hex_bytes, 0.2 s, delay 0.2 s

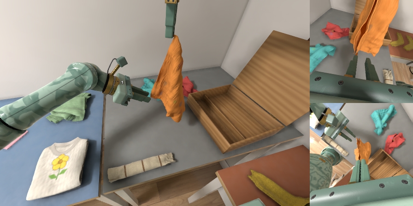R 40 102 365, 0 100 0, 32 0 95, 1. L -34 318 344, 80 56 20, 24 0 -97, 22. Base. Head -14 46. Camera 502, 0 72 70, 100 0 0

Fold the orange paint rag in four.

800800800800800800FCC800800812800800800CDF800800800800800
